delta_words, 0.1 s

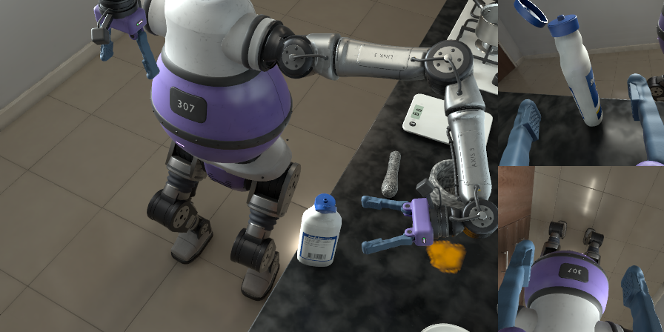R -232 648 864, 0 100 0, -87 0 49, 100. L 248 876 638, -96 26 13, 14 0 99, 100. Camera 1019, 1 74 67, 100 -1 0

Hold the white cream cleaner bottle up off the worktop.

R right 0 L left 23 down 6 away 3
